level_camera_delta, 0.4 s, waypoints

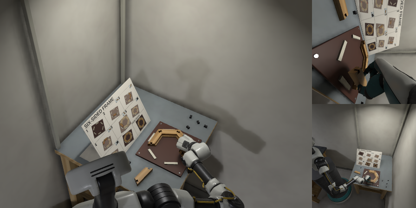R 255 1315 1030, 31 77 56, -88 0 48, 16, tips 15 25 124, 15 68 125, 6 45 62, -10 43 56, -22 42 51. Base. Camera 1390, 5 70 71, 100 -7 0

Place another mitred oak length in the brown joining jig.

R498512501500500500485t501514496i502486496m500500500r500500500l501500500 B500500500
